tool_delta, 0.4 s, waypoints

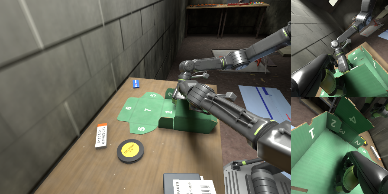R 165 559 691, 0 100 3, -39 2 -92, 21, tips 16 21 105, 17 70 105, 6 44 73, -10 40 64, -21 39 58. L 164 413 574, -3 90 43, -8 43 -90, 26, tips 16 -18 107, 16 -75 108, 6 -44 74, -10 -40 66, -21 -39 59. Base. Camera 1356, -4 56 83, 100 6 0

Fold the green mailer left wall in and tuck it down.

R505501513501501500503t501499502i499504503m500500500r500500500l500500500 L447537466485504502500t501500499i500500500m500500500r500500499l500500500 B500500500
